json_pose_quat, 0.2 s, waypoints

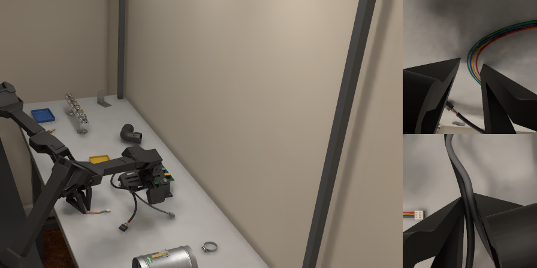R 509 -131 62, -12 50 -86, 99 16 -5, 10. L 355 -119 15, 31 -41 -86, 79 62 -1, 21. Camera -36 -1587 1060, 42 79 -44, 90 -43 9
{"right": {"position": [0.509, -0.131, 0.062], "rotation": [0.217, -0.631, -0.730, -0.152], "gripper": 0.010}, "left": {"position": [0.355, -0.119, 0.015], "rotation": [0.234, 0.421, 0.868, -0.120], "gripper": 0.021}}

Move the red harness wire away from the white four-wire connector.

{"right": {"rotation": [0.217, -0.630, -0.730, -0.153], "gripper": 0.000}, "left": {"position": [0.358, -0.119, 0.015], "rotation": [0.237, 0.420, 0.868, -0.120], "gripper": 0.003}}
